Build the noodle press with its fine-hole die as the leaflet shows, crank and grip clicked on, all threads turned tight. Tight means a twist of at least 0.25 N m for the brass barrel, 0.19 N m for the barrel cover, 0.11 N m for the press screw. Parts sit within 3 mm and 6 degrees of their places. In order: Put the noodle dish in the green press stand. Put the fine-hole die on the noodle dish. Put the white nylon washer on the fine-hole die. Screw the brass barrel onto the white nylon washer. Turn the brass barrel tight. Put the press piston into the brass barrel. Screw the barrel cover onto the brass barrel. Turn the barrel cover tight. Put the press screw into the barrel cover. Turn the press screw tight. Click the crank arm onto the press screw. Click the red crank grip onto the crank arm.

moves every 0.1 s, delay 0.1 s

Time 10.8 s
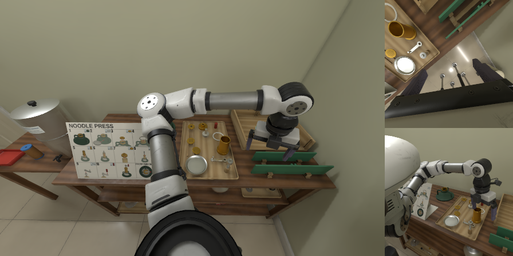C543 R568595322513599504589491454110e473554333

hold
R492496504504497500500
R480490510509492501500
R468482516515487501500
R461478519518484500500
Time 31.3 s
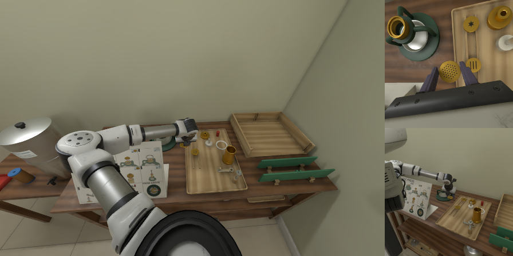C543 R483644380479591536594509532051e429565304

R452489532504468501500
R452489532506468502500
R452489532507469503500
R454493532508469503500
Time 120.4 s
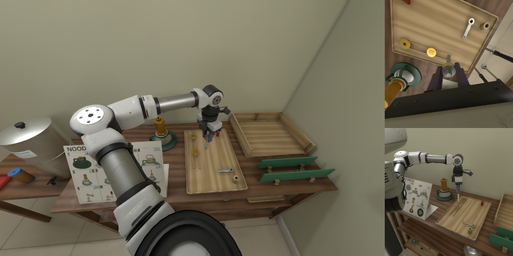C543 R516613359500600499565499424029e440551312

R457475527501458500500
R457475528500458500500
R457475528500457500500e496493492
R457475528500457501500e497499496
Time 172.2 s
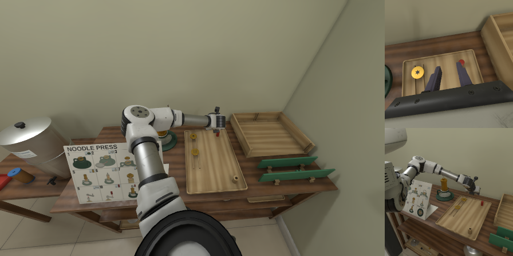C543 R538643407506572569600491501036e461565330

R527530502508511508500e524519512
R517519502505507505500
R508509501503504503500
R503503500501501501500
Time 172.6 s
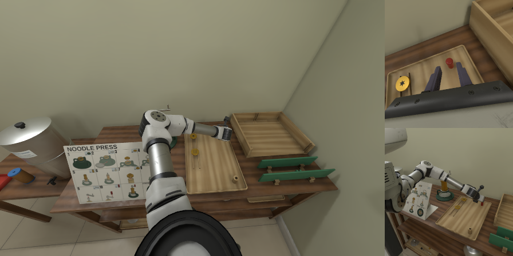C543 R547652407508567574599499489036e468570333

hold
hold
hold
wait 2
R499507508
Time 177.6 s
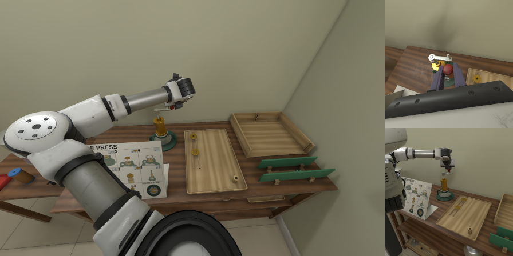C543 R472589396464567564587500549021e429545296

hold
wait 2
R494500511501500500500
R487501523
R482503531
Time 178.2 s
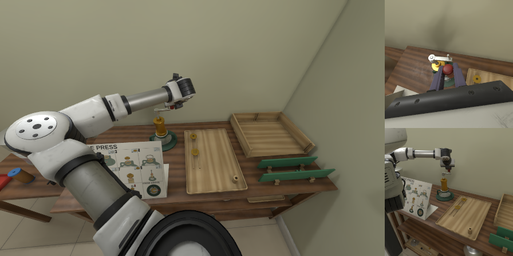C543 R471589399463567565587500549021e429546298

R482503530
R487503522
R492504513
R497507506
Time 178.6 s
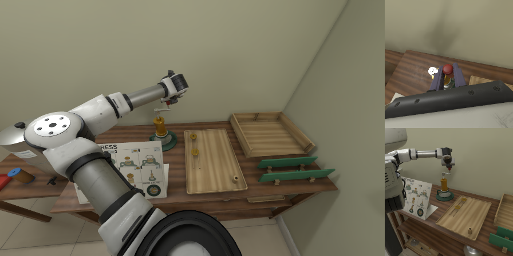C543 R465590408464567565587500549021e431548300

R500508502
R500508500
R500507500
R500504500
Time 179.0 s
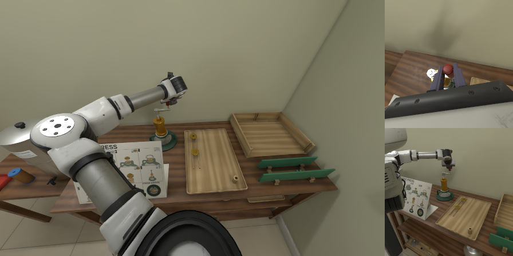C543 R464593410464567565587500549021e430550301

hold
hold
R500507500
R500514501
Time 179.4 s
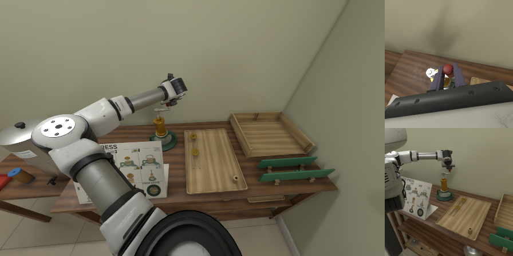C543 R464594410464567565587500549021e430551302

R500516502
R500512502
R499510502
R499510502
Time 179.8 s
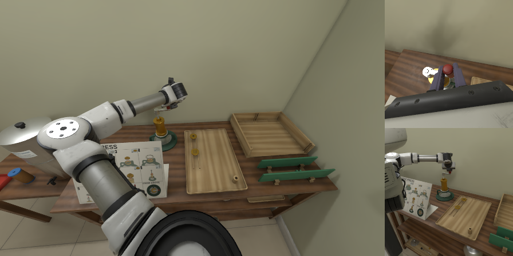C543 R464599411463566565587500549021e430553303

hold
R498510502
R498510502499500499500
hold
hold
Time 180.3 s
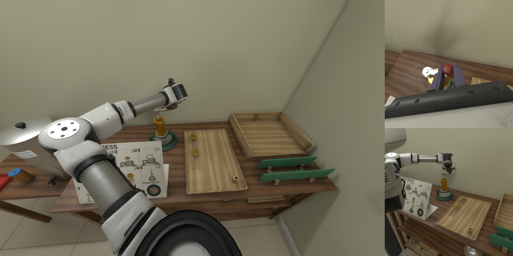C543 R464599411463565566587500549021e430554303

R499506501
R500503500
R500500499
R500498499
R500498499
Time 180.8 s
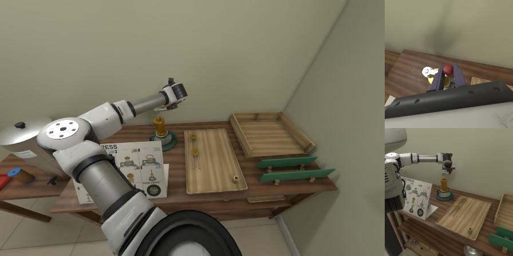C543 R464599410464566566587500549021e430553302

hold
hold
R500499499
R500500500500500500515
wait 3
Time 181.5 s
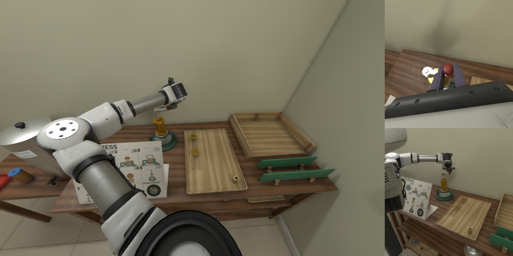C543 R464599410464567565587500549021e430553302

hold
hold
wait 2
R504489494500500500506
R507477488
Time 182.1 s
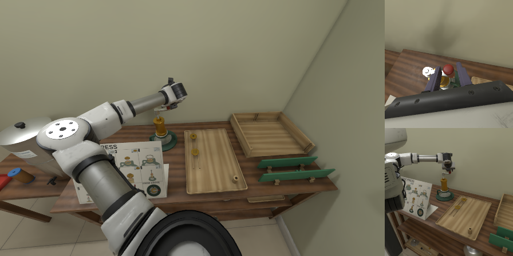C543 R464599410464567565587500549036e430553302

R509466483
R510462480500500500538e500477488
R511460479e499484490
R512460480e498493493
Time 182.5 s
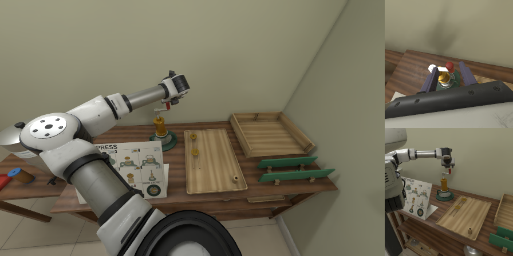C543 R467587404464566565587500549056e430546298

R508469485e499496496
R505480490
R502491495
R501497498
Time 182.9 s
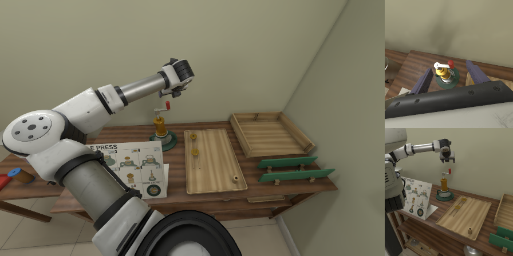C543 R471574398464566566587500549080e429543296

hold
hold
hold
hold
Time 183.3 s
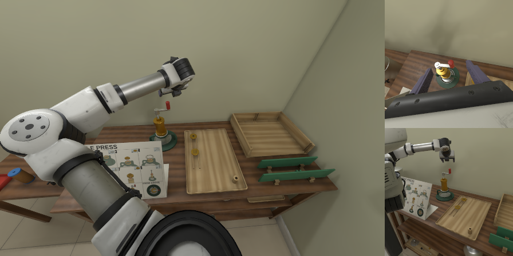C543 R471573397464566565587500549080e429543296

hold
hold
hold
hold
